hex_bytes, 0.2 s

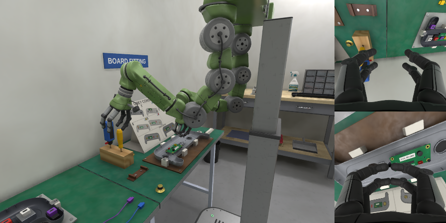R 86 430 1060, -4 100 8, -78 2 -62, 3, tips 18 -10 130, 18 9 131, -18 6 130, -18 -6 130. L -235 259 750, -38 93 1, -50 -19 -85, 62, tips 18 39 147, 18 -39 147, -18 -39 147, -18 39 147. Base. Camera 519, 0 25 97, 100 1 0

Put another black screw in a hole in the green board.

897A6985C81A80590EFEC8008008008008008008008008008008008007FF804804800800800809800800800800800800800800800800800800800800800
